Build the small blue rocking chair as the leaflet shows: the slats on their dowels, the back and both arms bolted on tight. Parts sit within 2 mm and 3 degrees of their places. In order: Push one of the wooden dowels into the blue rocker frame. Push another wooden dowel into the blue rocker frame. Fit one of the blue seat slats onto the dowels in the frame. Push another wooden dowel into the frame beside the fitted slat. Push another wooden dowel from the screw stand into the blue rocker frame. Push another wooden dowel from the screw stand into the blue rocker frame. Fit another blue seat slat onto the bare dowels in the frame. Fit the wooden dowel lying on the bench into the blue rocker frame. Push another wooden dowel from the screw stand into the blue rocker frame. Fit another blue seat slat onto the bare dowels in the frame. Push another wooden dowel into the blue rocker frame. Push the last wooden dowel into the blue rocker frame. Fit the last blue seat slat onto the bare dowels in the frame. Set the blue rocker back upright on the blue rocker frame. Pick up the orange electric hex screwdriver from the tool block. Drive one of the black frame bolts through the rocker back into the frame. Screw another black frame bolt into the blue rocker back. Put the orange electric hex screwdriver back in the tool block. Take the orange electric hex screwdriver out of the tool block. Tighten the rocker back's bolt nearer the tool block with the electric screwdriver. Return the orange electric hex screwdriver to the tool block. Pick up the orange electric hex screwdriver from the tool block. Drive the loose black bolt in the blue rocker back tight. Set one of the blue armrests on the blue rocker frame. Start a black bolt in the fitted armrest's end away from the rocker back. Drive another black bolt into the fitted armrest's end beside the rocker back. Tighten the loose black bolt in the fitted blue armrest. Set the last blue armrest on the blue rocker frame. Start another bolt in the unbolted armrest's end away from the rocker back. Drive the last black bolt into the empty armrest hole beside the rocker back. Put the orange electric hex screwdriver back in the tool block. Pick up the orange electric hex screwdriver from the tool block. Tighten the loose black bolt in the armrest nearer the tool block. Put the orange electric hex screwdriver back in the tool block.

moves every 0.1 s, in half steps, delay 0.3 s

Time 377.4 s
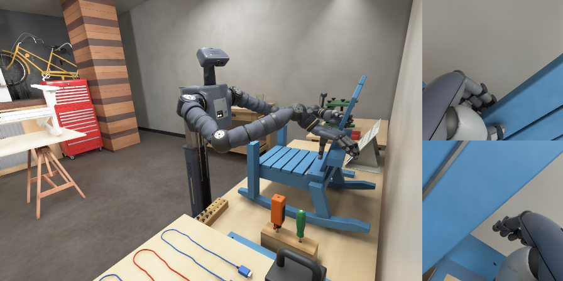C518 R612580429514598489577482438096t515489623i521604625m504605625r488605622l473600604e509562450 L659560495474495404407475526014t515467624i521438625m503438626r487437622l473434609e610572617

R499512499
R496520499
R496522499
R496516499
hold
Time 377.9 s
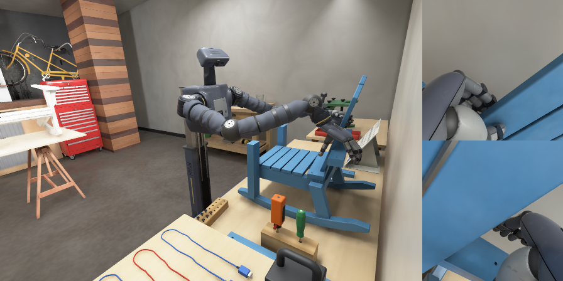C518 R613582429499600501577501436096t515489623i521604625m504605625r488605622l473600604e517556454 L659560495474495404407475526013t515466624i521438625m503438626r487437622l473433609e610572617

hold
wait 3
R496496501
R494496500
Lt501496499
hold
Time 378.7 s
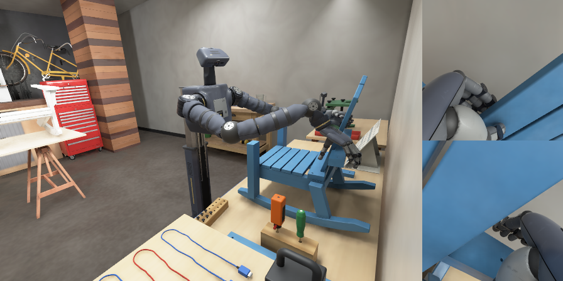C518 R612584429499600500577501436096t515489623i521604625m504605625r488605622l473600604e516557454 L659560495474495404407475526013t515466624i521438625m503438626r487437622l473433609e610571617

hold
R494498503t500504501i500492501m500494500r500496500l500495503
R493498504
R490498504t500508501m500494500
R490498504i500496499m500494500r500496500l500498501
R492498506t500505500i500496500m500494500
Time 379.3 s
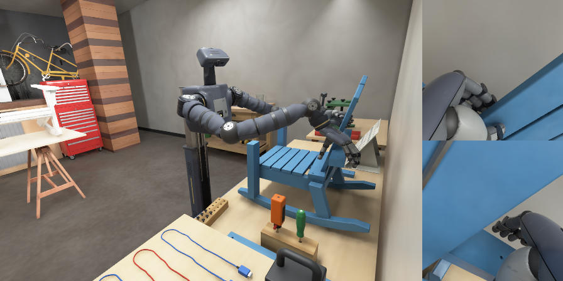C518 R612584429499600500577501436093t515492624i521598626m504601625r488602622l472596606e515557453 L659560495474495404407475526013t515466624i521438625m503438626r487437622l473433609e610571617

R492498506t500504500i500495500m500494500r500496500l500498501
R490498504t500504500i500494500m500495500r500496500l500496501
R490498504t500504500m500495500r500496500l500496502
Rt500504500i500501500m500499500r500496500l500496501
Rt500504500i500501500r500496500l500492501
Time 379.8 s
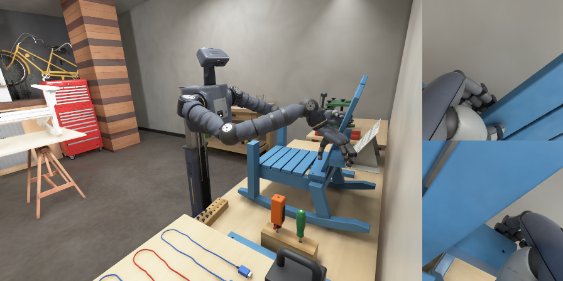C518 R610584430499600500577501436077t515500625i521591625m504593625r488597622l472593608e514559453 L659560495474495404407475526013t515466624i521438625m503438626r487437622l473433609e610571617

Rt500504500m500501500r500496500l500493501
Rt500504500r500496500l500495500
Rt500504500r500501500l500496500
Rt500504500l500496500
Rt500504500l500496500
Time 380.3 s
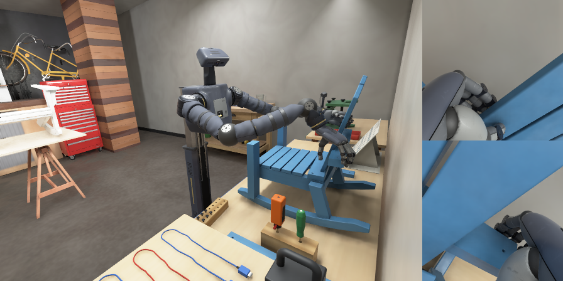C518 R610584431499600500577501436070t515507625i521591625m504592625r488592622l473582609e513559452 L659560495474495404407475527014t515466624i521438625m503438626r487437622l473433609e610572617

Rt500504500l500496500
Rt500504500l500496500
Rt500504500l500496500
Rl500496500
Rt500503500l500496500
Rt500503500l500496500 Lt500496499m501504498
Rt500503500l500495500
Rt500503500l500495500
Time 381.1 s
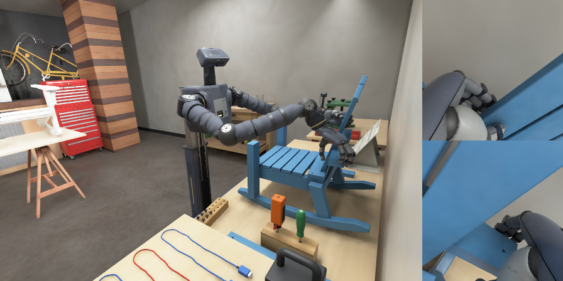C518 R610584431499600500577501436064t515514625i521591625m504592625r488593622l472574609e514559452 L659560495474495404407475526014t515466624i521438625m503438626r487437622l473433609e610572617

Rt500503500l500495500
Rt500503500l500494500
Rl500494500
Rt500503500l500494500
Rl500494500
